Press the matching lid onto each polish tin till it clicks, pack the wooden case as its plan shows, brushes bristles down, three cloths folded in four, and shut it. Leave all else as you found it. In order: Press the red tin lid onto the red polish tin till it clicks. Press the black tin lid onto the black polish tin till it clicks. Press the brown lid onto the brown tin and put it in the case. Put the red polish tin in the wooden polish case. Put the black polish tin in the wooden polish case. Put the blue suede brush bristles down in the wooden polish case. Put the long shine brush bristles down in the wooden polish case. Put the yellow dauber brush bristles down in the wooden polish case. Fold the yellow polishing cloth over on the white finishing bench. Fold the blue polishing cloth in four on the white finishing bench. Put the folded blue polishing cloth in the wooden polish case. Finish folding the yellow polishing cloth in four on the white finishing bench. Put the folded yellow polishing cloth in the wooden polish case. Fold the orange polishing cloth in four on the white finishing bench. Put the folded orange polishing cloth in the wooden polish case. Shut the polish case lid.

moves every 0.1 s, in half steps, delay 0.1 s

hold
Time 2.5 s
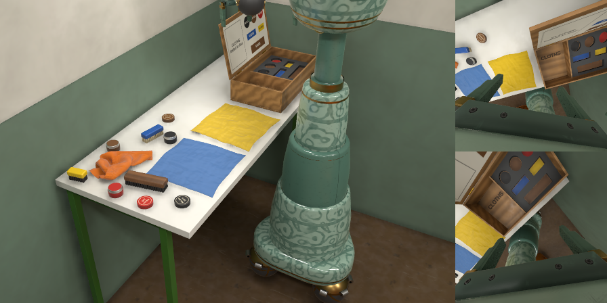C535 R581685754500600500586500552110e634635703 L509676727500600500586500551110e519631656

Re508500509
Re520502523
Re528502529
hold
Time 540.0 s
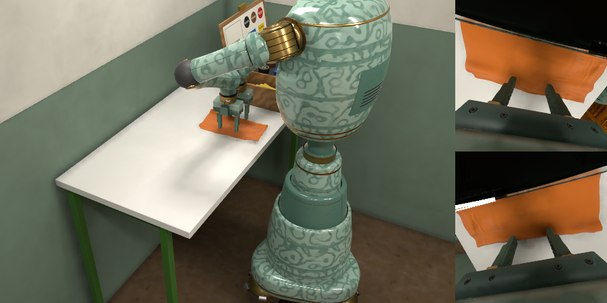C535 R510765692500600499408500539060e572691726 L501765670500600500592500461060e469677614

hold
R500500500 L501502498
R500504500 L501504498
R501506498 L502506501
R501506498 L502506501
R501508498 L500506500
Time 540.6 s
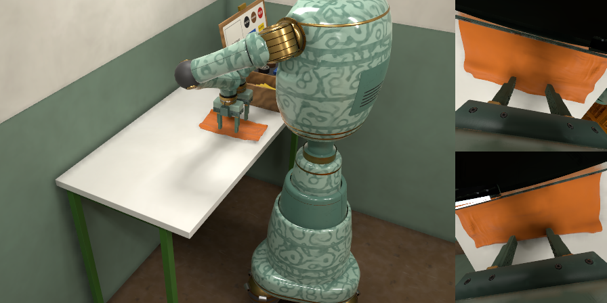C535 R510766692500600499408500539060e572692725 L501767670500600500592500461060e469678614

R501508498 L501506498
R500508500 L500506500
R500506500 L500506500
R500506500 L500506500
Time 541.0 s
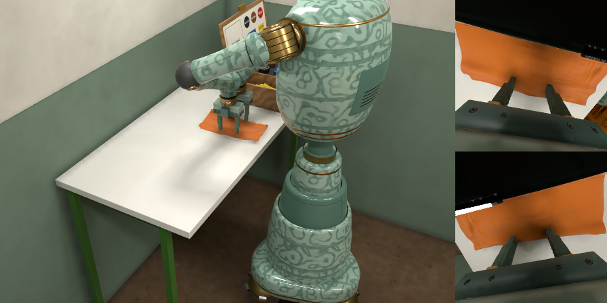C535 R510767692500600499408500539060e572692725 L501768670500600500592500461060e470679614

R502506501 L501506498
R502506501 L501506498
R502508501 L501506498
L501508498
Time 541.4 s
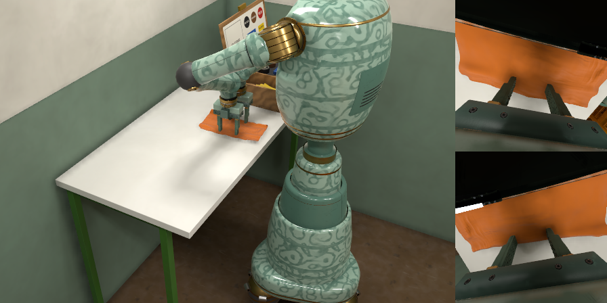C535 R510769692500600500408500539060e572693724 L501769670500600500592500461060e470679614

hold
R500506500
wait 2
R501504498498500499494 L501508498500500500494
L501506498
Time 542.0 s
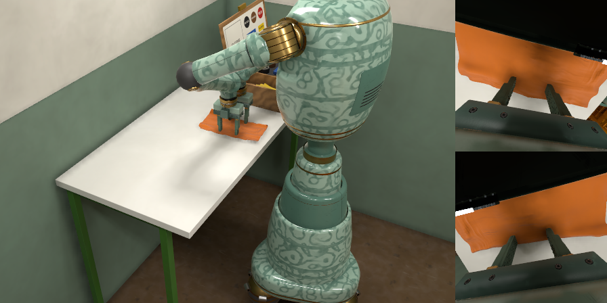C535 R510769692499600500408500539055e572693724 L501769670500600500592500461059e470679614

R502506501
L498506499
R503506500501500498497 L498506499500500500496
hold
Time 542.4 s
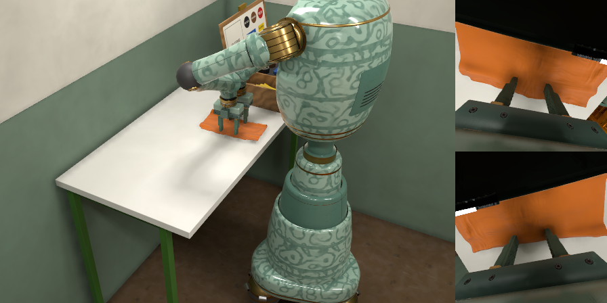C535 R510769692499600500408500539051e572693724 L501769670500600500592500460051e470679614

hold
hold
R502508501498500499495 L500506497500500500496
hold
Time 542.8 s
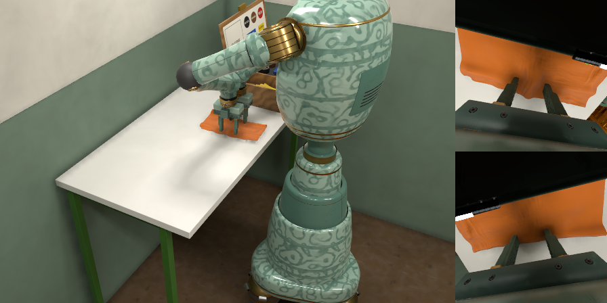C535 R510769692499600500408500539046e572693724 L501769670500600500592500461047e470679614

hold
R503506500
R503506500501502498497 L500506497500500500496
hold
hold
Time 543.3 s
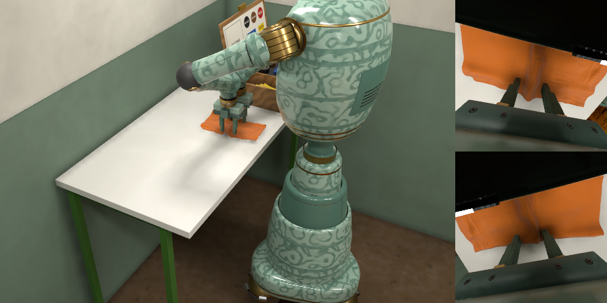C535 R510769692499600500408499540043e572693724 L501769670500600500592500460043e470679614

R502508501498500499500
R502508501498500499495 L498508499500500500496
hold
R503506500 L500506497
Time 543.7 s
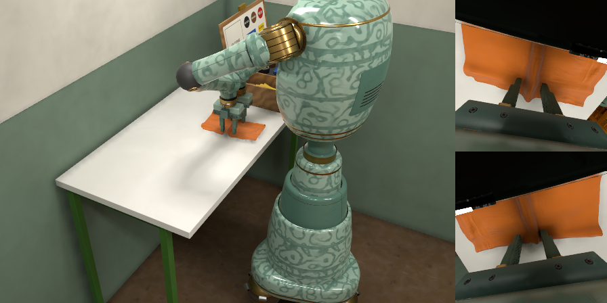C535 R510769692499600500408500539039e572693724 L501769670500600500592500460039e470679614

hold
R503508500500500497496 L500506500499500502495
hold
R503506500
R503506500500500500500 L500506497
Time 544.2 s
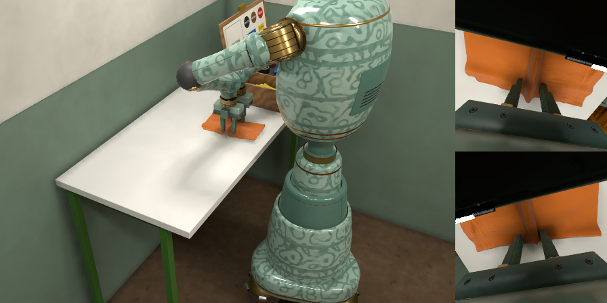C535 R510769692500600500408500539035e572693724 L501769670500600500592500460034e470679615

R503506500500500500496 L500506497500500500497
hold
R502508501
hold
R502506501498500499496 L498508499500500500495
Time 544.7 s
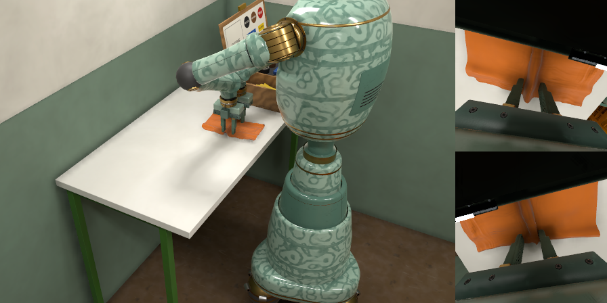C535 R510769692499600500408499539031e572693724 L501769670500600500592500460032e470679614

hold
L498506499
R503508500
R503508500501500498495 L500506497500500500496
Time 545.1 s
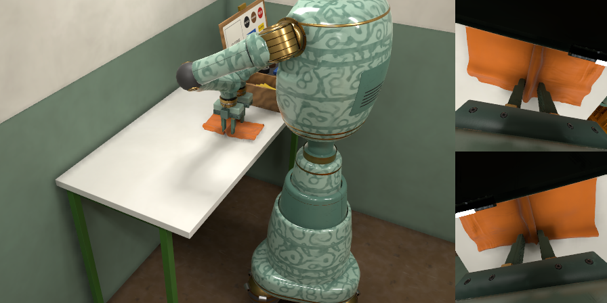C535 R510769692499600499408500539027e572693724 L501769670500600500592500460027e470679614

hold
hold
hold
R503506503498500499496 L500508497498500499496
hold
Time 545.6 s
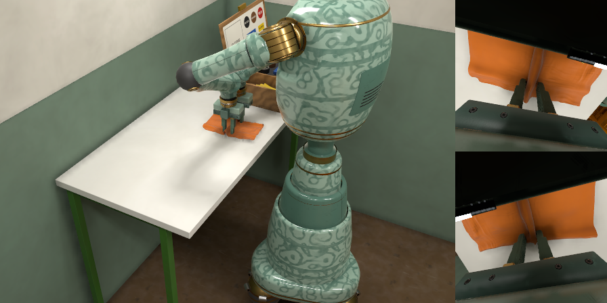C535 R510769692500600500408500539019e572693724 L501769670500600500592500460019e470679614

L498506499
R502508501
R502508501501500498496 L500506497499498502495
hold
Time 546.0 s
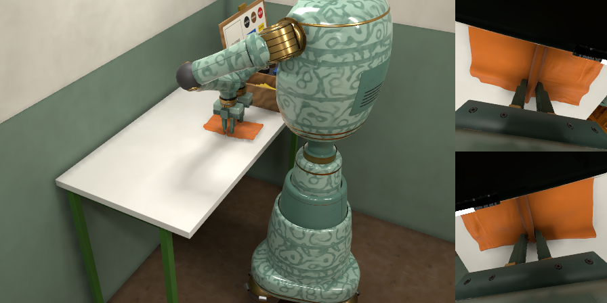C535 R510769692500600499408500539015e572693724 L501769670501600500592499460015e470679614

R503506500 L501508498500500500500
hold
R503506500500500500496 L500506497500500500496
R503508500
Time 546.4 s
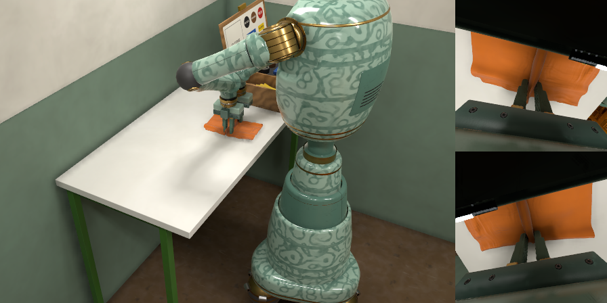C535 R510769692499600500408499539012e572693724 L501769670500600500592500461013e470679614

hold
hold
R502506501498500499494 L500506497498500499494
R503506503498500499494 L501506498498500499494
R503508503
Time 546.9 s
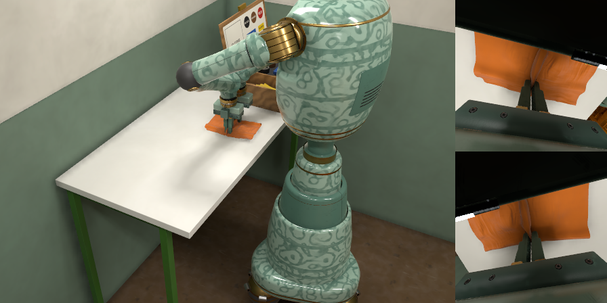C535 R510769692499600499408500539004e572693724 L501769670500600500592500461004e470679614

L500508497
hold
L500506497
hold
hold
R503506503
L500508497
hold
R503508503
L500506497
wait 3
L500508497
hold
hold
L500506497
hold
hold
R503506503 L500508497
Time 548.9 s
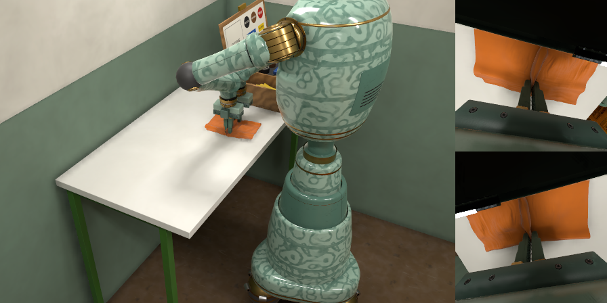C535 R510769692499600499408500539004e572693724 L501769670500600500592500461004e470679614

hold
L500506497
R503508503
hold
hold
L500508497
hold
hold
L500506497
hold
hold
L500508497
R503506503
hold
R503508503 L500506497
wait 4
L500508497
hold
hold
L500506497
hold
hold
hold
L500508497
hold
hold
L500506497
hold
hold
R503500503 L500500497
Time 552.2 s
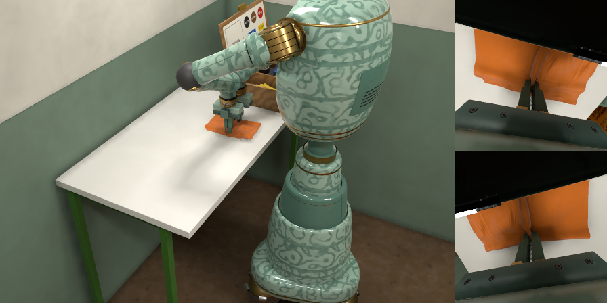C535 R510769692499600499408500539004e572693724 L501769670500600500592500461004e470679614

R503490503501500498500 L500492497
R502474501 L498474499500500500495
R502456501 L500456500
R502442501501500498500 L500442500
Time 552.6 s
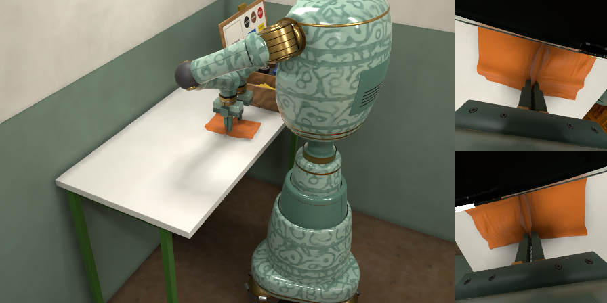C535 R510764692500600500408500539004e572691726 L501764670501600500592499461003e468677614

R502436501 L500438500499500502500
R502434501 L499434502
R503434503 L500434503
R503434505 L502434504
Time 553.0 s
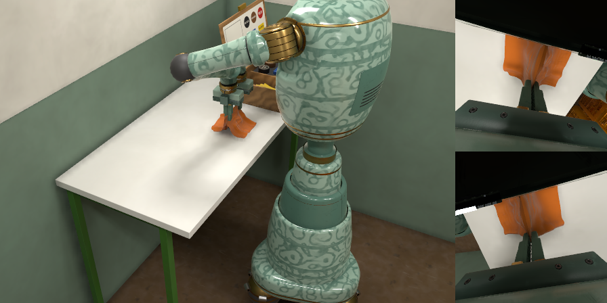C535 R511750692500600500408500539004e571685731 L501750670500600500592500461003e465669613

R502436510502502501500 L502436507500502503500
R504436514503502503500 L501436511502504504500
R504436517503504503500 L501436517502504504500
R506436518503504503500 L503434518502502504500
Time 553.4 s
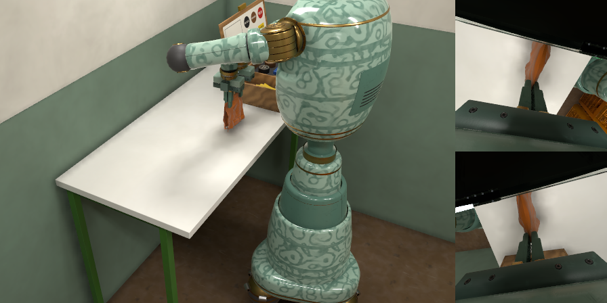C535 R511737695498600501409498541004e571677737 L501737673498600501591503459003e463661615

R504436520503504505500 L503436518502502504500
R504436520 L502436520502504504500
R506436518503502503500 L503438518500504506500
R504442517503502503500 L501442517502502507500
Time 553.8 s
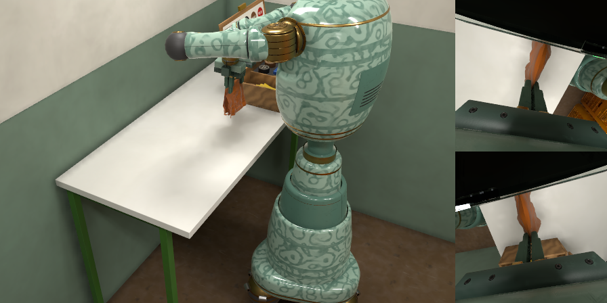C535 R512723699495600503410494543004e571669742 L501724677495600503590506457003e463652618

R504452514502502504500 L501450514502502504500
R503466508500502503500 L502464510502502501500
R502478507502502501500 L502478507502502501500
R502490504 L502490501
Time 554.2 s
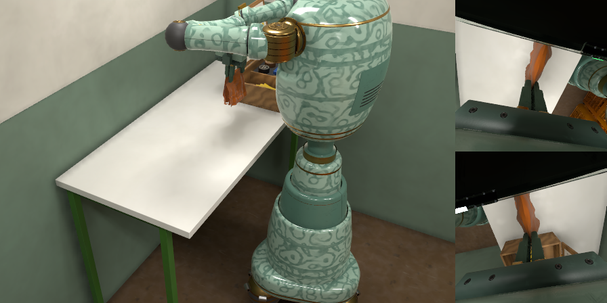C535 R513715701493600504411492544004e572663745 L502716679492600504590509456003e463646620

hold
hold
hold
hold
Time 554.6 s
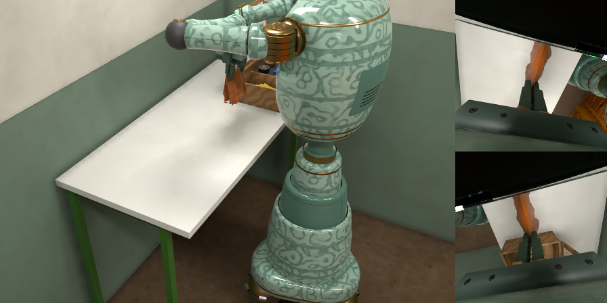C535 R513715701493600504411492544004e572663745 L502715679492600504590509456003e463646620

hold
hold
hold
hold
